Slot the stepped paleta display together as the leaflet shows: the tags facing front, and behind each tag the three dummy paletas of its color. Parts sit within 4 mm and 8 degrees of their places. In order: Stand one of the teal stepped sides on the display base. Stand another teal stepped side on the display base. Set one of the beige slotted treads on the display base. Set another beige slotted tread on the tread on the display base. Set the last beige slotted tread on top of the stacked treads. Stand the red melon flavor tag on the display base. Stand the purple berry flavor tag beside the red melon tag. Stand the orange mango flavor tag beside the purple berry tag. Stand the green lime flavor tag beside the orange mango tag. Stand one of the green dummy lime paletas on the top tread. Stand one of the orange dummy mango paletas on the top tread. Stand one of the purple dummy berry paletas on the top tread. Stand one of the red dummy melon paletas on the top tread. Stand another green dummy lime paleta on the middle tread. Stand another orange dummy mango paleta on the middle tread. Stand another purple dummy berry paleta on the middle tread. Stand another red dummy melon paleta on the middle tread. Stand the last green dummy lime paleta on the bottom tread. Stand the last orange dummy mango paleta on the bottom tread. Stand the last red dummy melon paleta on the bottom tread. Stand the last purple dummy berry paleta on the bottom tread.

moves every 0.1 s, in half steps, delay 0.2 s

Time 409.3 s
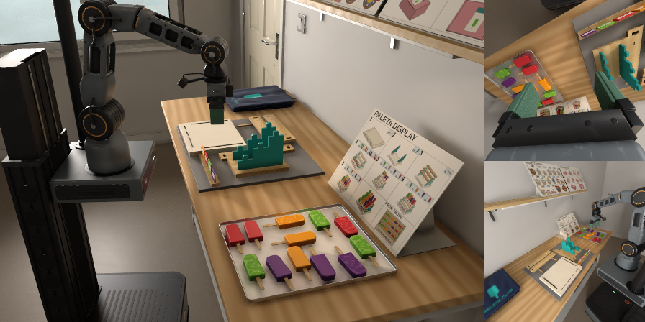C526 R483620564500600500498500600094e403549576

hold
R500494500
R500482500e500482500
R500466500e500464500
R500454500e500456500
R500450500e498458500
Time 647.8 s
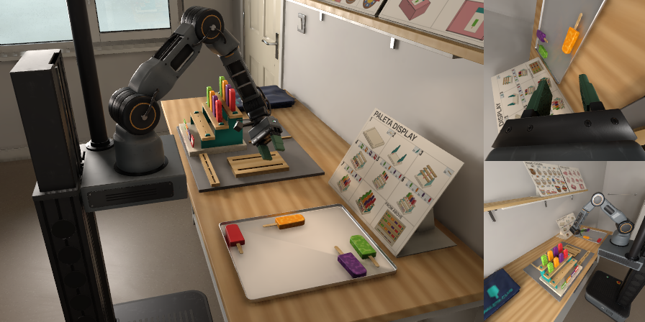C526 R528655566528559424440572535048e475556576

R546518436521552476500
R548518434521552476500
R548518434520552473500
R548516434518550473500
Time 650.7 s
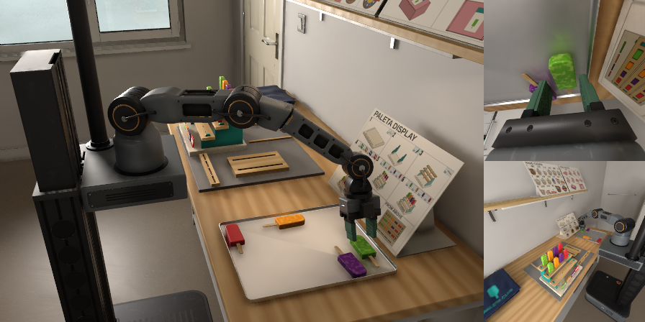C526 R583682496509594467597500526048e503600527

R500512500
R500510500
R500512500
R500512500
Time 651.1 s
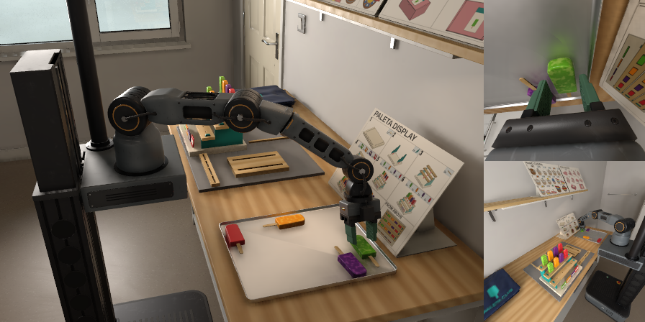C526 R583685495509594467597500526048e503603527

R500510500
R500510500
R500512500
hold
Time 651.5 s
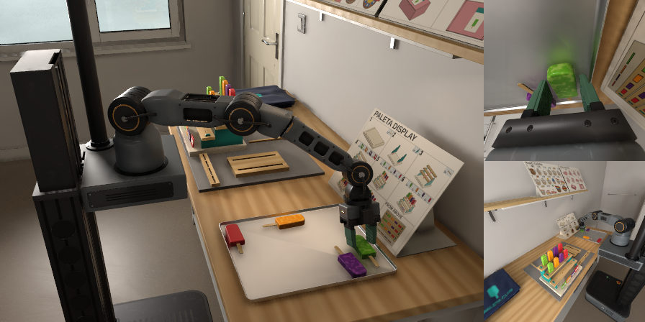C526 R583687495509594467597500526048e503605527

hold
hold
R500500500500500500460
R500500500500500500460
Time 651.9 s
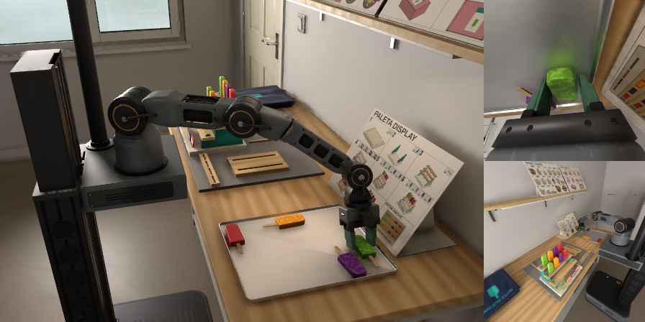C526 R583689495509594467597500526048e503606527

R500500500500500500460
hold
R500500500500500500460
R500500500500500500490
R500500500500500500490
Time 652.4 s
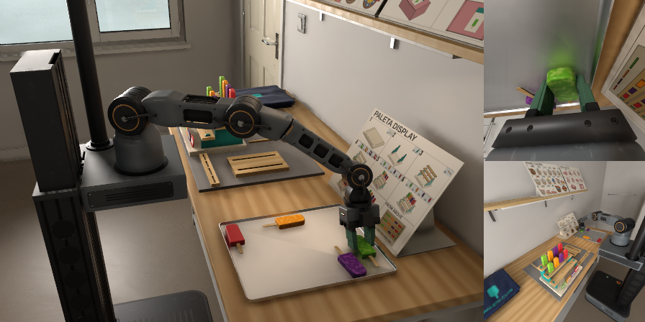C526 R583689495509594467597500526040e503606527

R500500500500500500490
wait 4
R500478500
R498456502
R494450511502502498500
R485456523508504500500
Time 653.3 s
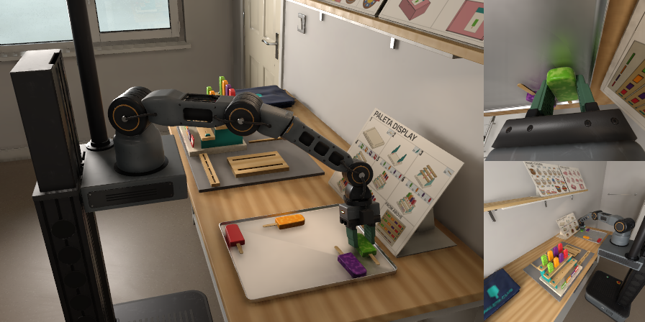C526 R583686495509594467597500526039e503605527

R470460547515506499500
R453460570521508496500
R440458590526514491500
R434458601529518490500
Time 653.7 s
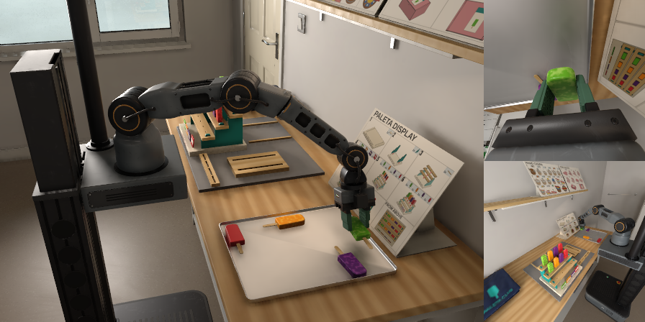C526 R578676503510596474597496522039e502590528

R431456606527518489500
R431456606525520487500
R431456606526520485500
R431458604524520484500
